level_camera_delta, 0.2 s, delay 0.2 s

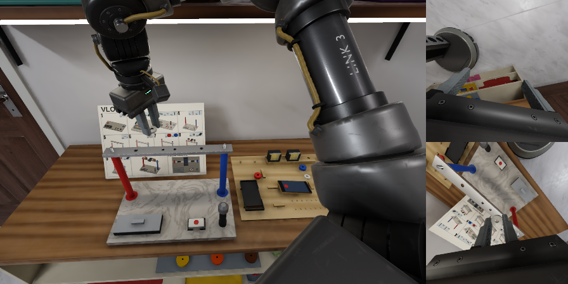R -154 268 400, 0 99 15, -50 13 -86, 23. L -510 390 -103, 0 100 0, -91 0 42, 110. Base. Head -38 38. Camera 625, 0 62 78, 100 0 0

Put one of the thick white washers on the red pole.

R453526513494498500494 L500500500 B500500500
